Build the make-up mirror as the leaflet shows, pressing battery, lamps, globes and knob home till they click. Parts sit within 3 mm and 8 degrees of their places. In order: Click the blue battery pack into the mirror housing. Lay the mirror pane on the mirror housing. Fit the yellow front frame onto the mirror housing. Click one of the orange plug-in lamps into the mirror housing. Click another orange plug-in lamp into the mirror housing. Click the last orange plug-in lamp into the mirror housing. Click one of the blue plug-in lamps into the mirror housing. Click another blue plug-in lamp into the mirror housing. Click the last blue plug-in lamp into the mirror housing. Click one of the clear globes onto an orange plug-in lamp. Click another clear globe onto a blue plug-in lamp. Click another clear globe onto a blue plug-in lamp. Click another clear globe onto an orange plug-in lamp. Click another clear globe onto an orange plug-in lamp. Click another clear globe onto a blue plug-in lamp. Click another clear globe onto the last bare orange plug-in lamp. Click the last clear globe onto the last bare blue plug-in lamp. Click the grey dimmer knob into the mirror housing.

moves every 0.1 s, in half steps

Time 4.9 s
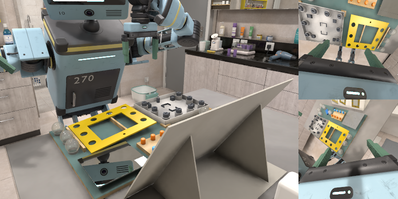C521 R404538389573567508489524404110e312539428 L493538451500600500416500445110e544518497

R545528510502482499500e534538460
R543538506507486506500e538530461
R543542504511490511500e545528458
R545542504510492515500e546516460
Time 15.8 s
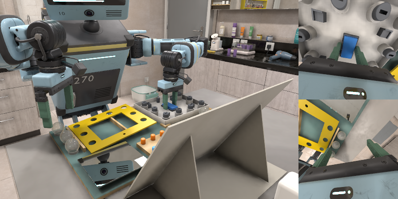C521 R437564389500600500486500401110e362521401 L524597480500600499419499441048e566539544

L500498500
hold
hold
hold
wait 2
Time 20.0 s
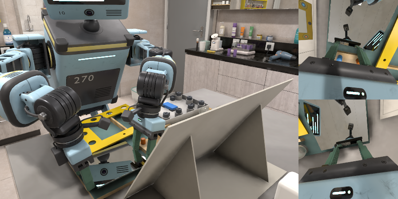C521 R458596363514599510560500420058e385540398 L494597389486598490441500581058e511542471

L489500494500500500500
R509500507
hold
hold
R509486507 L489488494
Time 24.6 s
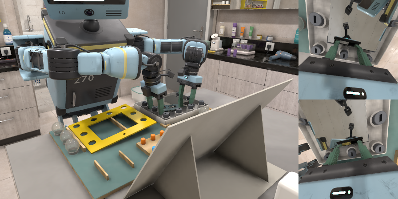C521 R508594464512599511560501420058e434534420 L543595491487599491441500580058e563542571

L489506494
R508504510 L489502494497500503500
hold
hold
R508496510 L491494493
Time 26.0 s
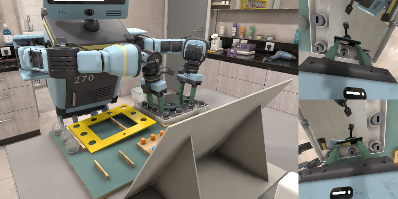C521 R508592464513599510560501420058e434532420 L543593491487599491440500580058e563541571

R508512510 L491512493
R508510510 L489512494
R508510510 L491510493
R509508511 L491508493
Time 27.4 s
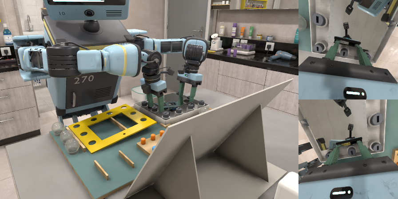C521 R508591464513599510560500420058e434532420 L543592491487599491440500580058e563540571

hold
R508496510
hold
R509500511 L491504493
R509506511 L491508493
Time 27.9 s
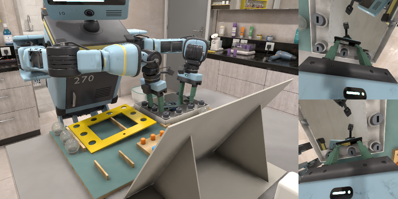C521 R508591464513599510560500420058e434532420 L543592491487599491440500580058e563541571

R509510511 L491512493
R509510511 L491512493
R509510511 L489510494
R508510510 L489508494
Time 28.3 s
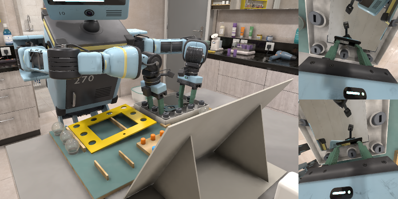C521 R508594464513599510560500420058e434533420 L543595491487599491441500580058e563541571

hold
hold
hold
R501498502501500497500 L499500498498500501500
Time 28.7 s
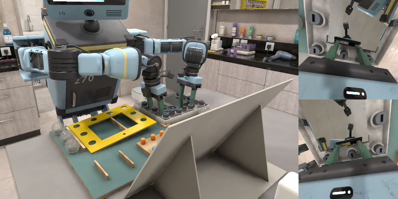C521 R508595464513599510560500420058e434534420 L543596491487599491440500580058e563541571

R494496496 L508498503500500500500
R493484494500500500500 L509484505
R496468495 L503468503500498500500
R497448497500494500500 L500450500500494500500
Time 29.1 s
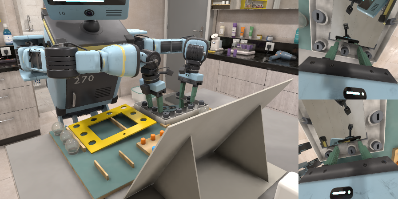C521 R507590464513599510561500420058e433532419 L544591492488599491440500580058e563541572

R492436497498486501500e493462499 L499440498502484499500
R483452490496470502500 L498452496504466498500
R477476486494452500500 L501474497503452497500
R474492483494444500500 L502486499505446496500
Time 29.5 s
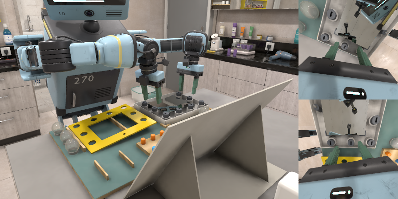C521 R503581461511599510580497440058e431527418 L544582491492599490420500560058e563539571

R472494483492444501500 L502486499505444496500
R471496482491446499500 L502484499506442498500e503488492
R474496483493444499500 L500484500504442498500
R474498483495444498500e478496483 L500484500506444498500
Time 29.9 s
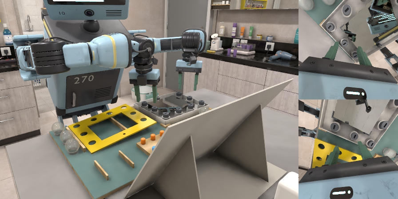C521 R497580458507599508597495478058e427528415 L544579491498600492402500521058e564537570

R474500483493444499500 L500486500506444500500
R474498483492446497500 L500486500506444500500
R474500483494446496500 L501486502504444500500
R474500483496444495500 L501486502504444500500
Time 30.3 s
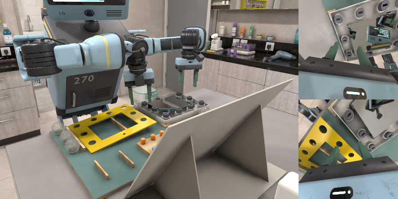C521 R491580454507600506598492519058e422528411 L545576491501600495402500479058e564536567

R474502483496444495500 L500484500505444502500
R474506483496444495500 L500484500505444502500e503490486
R476510484496448495500 L498486501505448502500e500490489
R483518490498464496500 L498492501504466500500e500492494
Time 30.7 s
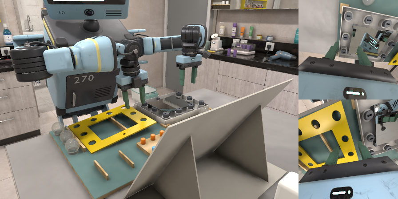C521 R486582450509599507583489555058e416531407 L544573491500600499417500444058e565534564

R490526496499482498500 L500498500503484501500
R497520499499492498500
R500510500
R500504500
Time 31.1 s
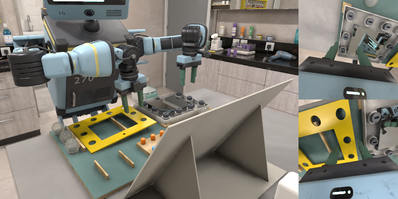C521 R485585450509599507579489560058e414533406 L544573491500600500420500440058e565534563

hold
hold
R500508500498500501516
R501516502
R501522502
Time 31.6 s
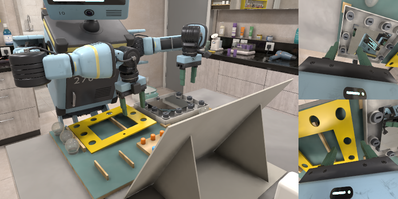C521 R485588450509599506579489560074e415534406 L544573491500600500420500441058e565534563

R500522500498502501500
R500522500e503502501
R500518500
R500510500
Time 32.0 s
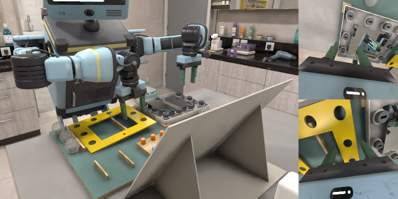C521 R485592450508600505580490559074e415535406 L544573491500600500420500441058e565534563

R500504500
hold
hold
R500500500500500500468
hold
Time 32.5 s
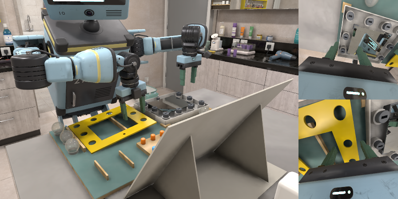C521 R485592450509599505580490559066e415536406 L544573491500600500420500441058e565534563

hold
hold
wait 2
R500496500
R500488500
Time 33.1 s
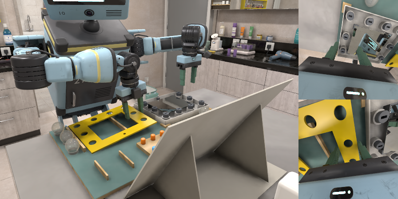C521 R485592450509599506580490559055e415536406 L544573491500600500420500441058e565534563

R500476500
R500464500
R499458498
R499456498
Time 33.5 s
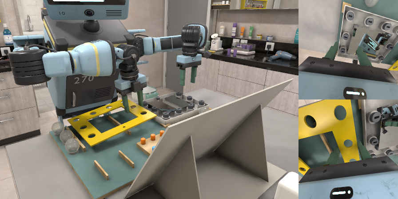C521 R485584450509599505580490559055e415533406 L544573491500600500420500441058e565534563

R500462500
R500472500
R500482500
R500492500
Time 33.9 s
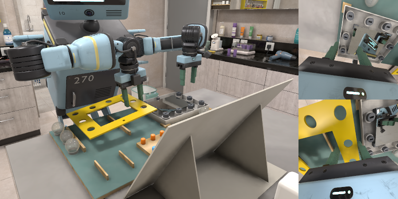C521 R485579450509599505580490559055e415530407 L544573491500600500420500441058e565534563

R500498500
hold
R500498500499500503500
hold
hold
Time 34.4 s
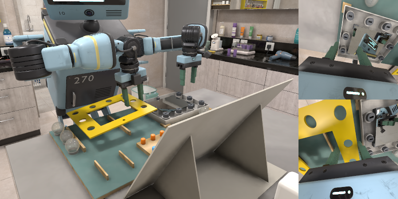C521 R485579450508600505580490559055e415529407 L544573491500600500420500441058e565534563

R506500498500504500500
R512498497500510500500
R520498496499520503500
R529498492499526503500e520486513
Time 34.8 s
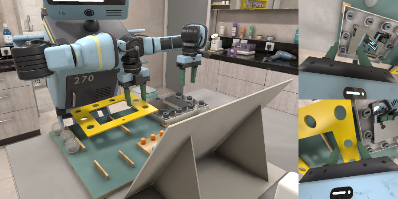C521 R489579449508600505586490550055e417529408 L544573491500600500420500441058e565534563

R535498490498530501500
R537498489498536501500
R536498488498538501500
R535498486499538503500
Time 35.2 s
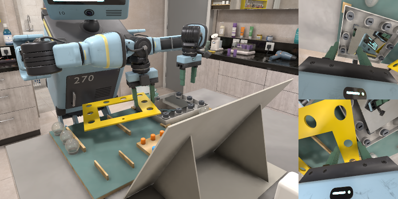C521 R497578447509600502596491526055e422527411 L544573491500600500420500441058e565534563

R533498485499538503500
R531498485498538501500
R526498485498538501500
R524500484501538502500e518494512
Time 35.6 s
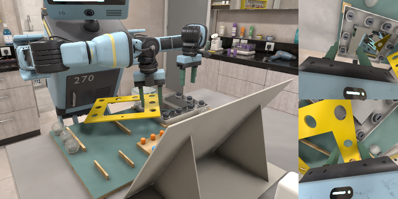C521 R503578443508600499600492497055e426527415 L544573491500600500420500441058e565534563

R522500485501536502500e514494514
R520498485501536502500e514492514
R517498484501538502500
R516496485501538502500
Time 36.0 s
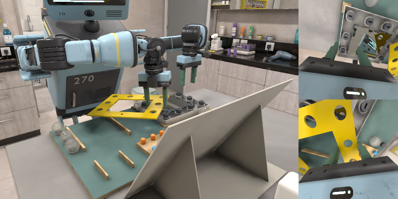C521 R507578440507600498595492468055e430526417 L544573491500600500420500441058e565534563

R512498487499538503500
R510500487499538503500
R509500490501536502500
R507500491503536501500
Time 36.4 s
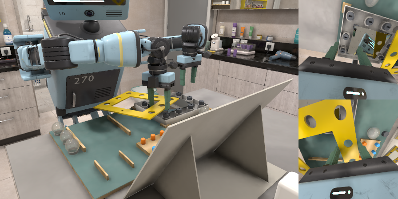C521 R510578437506600496582493443055e432526419 L544573491500600500420500441058e565534563

R503500492503538503500e505496507
R501500493502538504500
R500500496501538502500
R499500498501536502500
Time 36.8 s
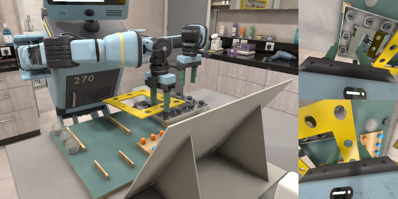C521 R510579436503600495562494422055e433525420 L544573491500600500420500441058e565534563

R497500499503536501500
R496500502503538501500e496490502
R494500502503538501500
R493498505503538501500
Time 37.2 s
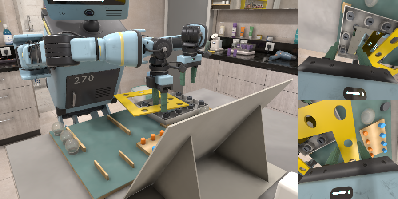C521 R509579436502600496537495407055e433524421 L544573491500600500420500441058e565534563

R493500509503538501500
R494500511503538501500
R493500514503536501500
R491500515503536501500
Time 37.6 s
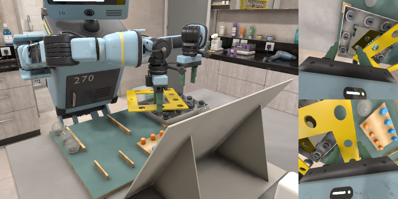C521 R508579439500600496509496400055e433524421 L544573491500600500420500441058e565534563

R490500517502538499500
R491500521504538498500e497492499
R492502523504536500500e498492501
R493502525503536501500e499492503
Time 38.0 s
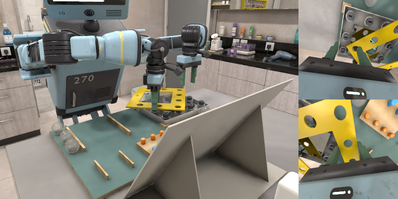C521 R506579443500600498480498402055e432523421 L544573491500600500420500441058e565534563

R492502529502538499500
R493502531504538498500
R494502533504538498500
R495504535504538498500
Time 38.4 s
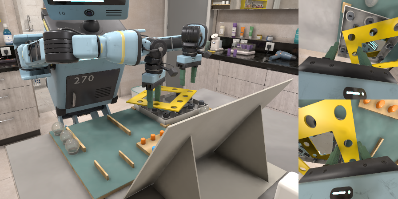C521 R504580450500600499452499412055e433522421 L544573491500600500420500441058e565534563

R497506536502536499500
R498506538502536499500
R499508541504536498500e509492511
R501510540504536498500
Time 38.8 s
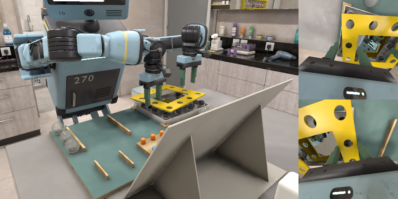C521 R504582458500600500430500429055e435521423 L544573491500600500420500441058e565534563

R501514534502530499500
R502516527502522499500
R502512516501512497500
R500506506
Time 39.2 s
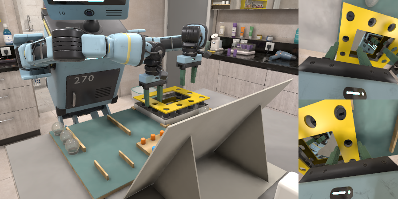C521 R504585463501600500420501440055e437521426 L544573491500600500420500441058e565534563

R499502503502502499500
R500500500
hold
hold
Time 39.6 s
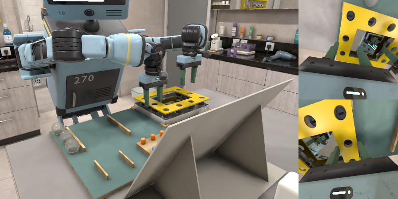C521 R504586463500600500420501440055e437521426 L544573491500600500420500441058e565534563

R500504500501500497500
R500510500
R500514500
R500512500499500498500
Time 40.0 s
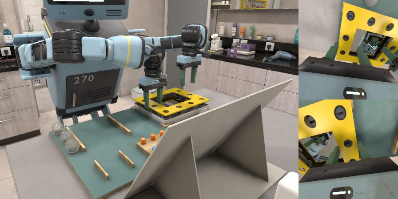C521 R504588463501600500420501440055e437522425 L544573491500600500420500441058e565534563

R500512500
R500512500
R500514500
R501514502
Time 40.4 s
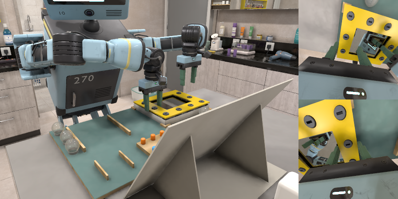C521 R504591463501600500420501440055e437524425 L544573491500600500420500441058e565534563

R501508502
hold
hold
R500500500502500499514
R500500500502500499509
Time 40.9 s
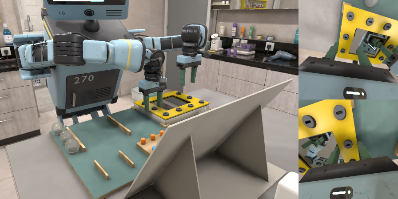C521 R504591463501600500420501440058e438524425 L544573491500600500420500441058e565534563

hold
hold
hold
R500482500
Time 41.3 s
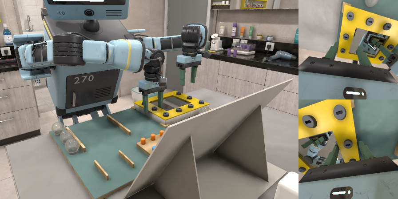C521 R504591463501600500420501440064e437525425 L544573491500600500420500441058e565534563

R498464496
R494454470498500501500e484472492
R491454441e470472480
R487462415e461484468
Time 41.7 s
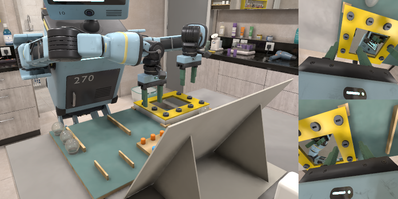C521 R503583457501600500420501440064e434520423 L544573492500600500420500441058e565534564

R484478403e460496465
R482488397e457502463
R481492395e459502467
R481498395
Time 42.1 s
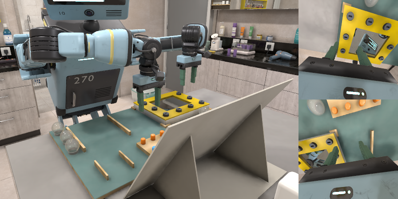C521 R500579435501600500420501440064e424519415 L544573491500600500420500441058e565534563

R481502395499500503500
R482508397
R484512401
R484518414
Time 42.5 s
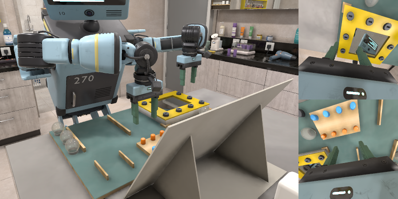C521 R496580413500600500420500440064e419523410 L544573491500600500420500441058e565534563

R488526434
R495532461
R498532486e498512496
R499522498e502504499
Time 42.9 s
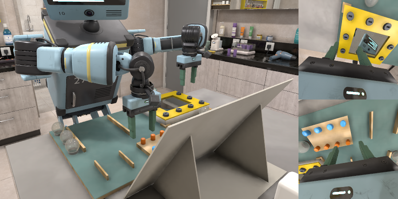C521 R494586403500600500420500440064e417527408 L544573491500600500420500441058e565534563

R500510500
hold
hold
hold
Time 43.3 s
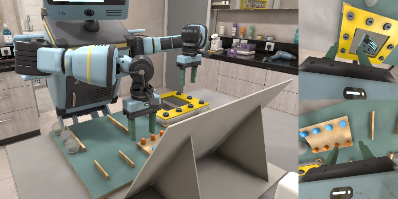C521 R494588403501600500420500440064e417527408 L544573491500600500420500441058e565534563

R502510499500498500468
R502522499
R500528500
R500524500
